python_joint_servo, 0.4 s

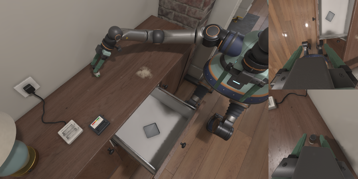R joints 64 64 -25 61 -130 78 -170, 550 -659 304, 57 -32 -76, -48 -87 0, 48. L joints 141 -6 -113 52 146 -102 54, 409 -35 464, 0 0 -100, 0 -100 0, 80. Torso joints 144. Camera 842 -100 932, -41 -38 -83, -63 78 -4
right.servo_j([1.117, 1.120, -0.444, 1.070, -2.273, 1.361, -2.964])
right.gripper.move(0.048)
left.servo_j([2.458, -0.110, -1.970, 0.915, 2.545, -1.786, 0.947])
left.gripper.move(0.080)
torso.move(0.144)

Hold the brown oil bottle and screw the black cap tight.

right.servo_j([0.966, 1.148, -0.409, 1.121, -2.242, 1.257, -2.917])
left.servo_j([2.458, -0.109, -1.970, 0.916, 2.545, -1.785, 0.947])
